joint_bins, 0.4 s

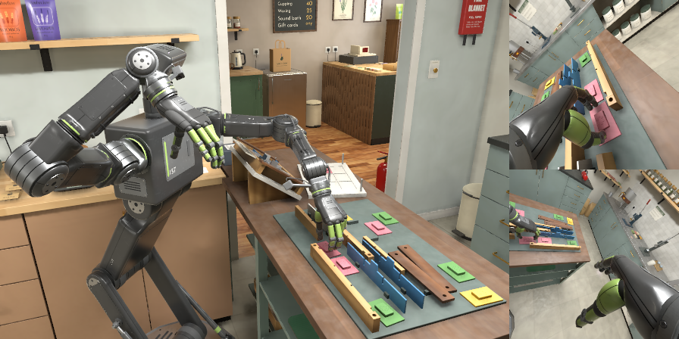R joints 140 69 -87 115 -79 102 -133, 360 -300 396, 0 1 -100, 100 0 0, 96, tips 15 -12 123, 21 106 124, 4 106 125, -13 107 122, -28 104 102. L joints 86 26 -98 82 75 -43 20, 581 32 42, 1 0 -100, -74 67 -1, 50, tips 15 -14 124, 23 -80 125, 7 -80 125, -10 -41 66, -21 -39 60. Torso joints 457. Base. Camera 824 -1006 687, -39 85 -36, 91 41 -3

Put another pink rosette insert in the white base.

128 128 128 128 128 128 128 255 128 128 128 128 128 128 128 128 128 128 128 128 128 128 128 124 127 127 125 126 131 127 135 128 128 128 128 128 128 128 128 128 128 128 128 128 128 128 128 128 128 128
